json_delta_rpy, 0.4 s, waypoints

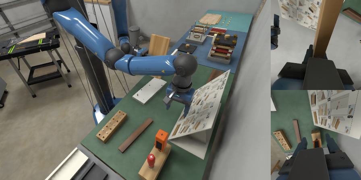R 707 -228 1063, 3 0 -100, 100 3 3, 66. L 463 57 1086, 99 8 -8, -9 98 -19, 22. Base. Camera 797 -618 1557, -44 56 -70, 83 56 -7

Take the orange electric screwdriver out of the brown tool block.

{"right": {"position": {"x": 0.1, "y": 0.9, "z": 0.1}, "rotation": {"roll": -0.1, "pitch": 0.0, "yaw": 0.0}}, "left": {"position": {"x": 0.0, "y": 0.8, "z": 0.4}, "rotation": {"roll": -0.1, "pitch": 0.0, "yaw": 0.0}, "grip": 0.01}, "base": {"forward": 2.6, "left": -75.4, "turn_left": 0.1}}
